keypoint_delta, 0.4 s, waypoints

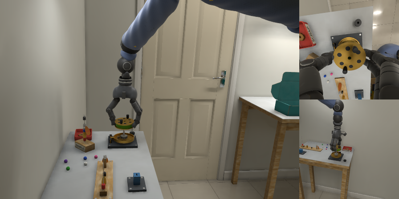R -98 400 1117, 0 100 -1, 100 0 -4, 73, tips 0 -49 176, 15 46 175, -15 48 178. Base. Camera 505, 1 25 97, 100 -5 0

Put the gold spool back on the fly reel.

R498514507516501488486500490t500512499i500489498m500490499
